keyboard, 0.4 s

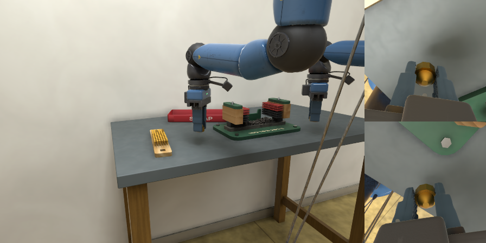R 468 197 786, 0 100 -1, 37 1 93, 27. L 51 198 709, 0 100 -1, 40 1 92, 27. Base. Camera 1083, -1 25 97, 100 3 0

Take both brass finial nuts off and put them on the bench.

R> d2 f45 s3 e7 z15 L> a4 f43 s4 e5 z15
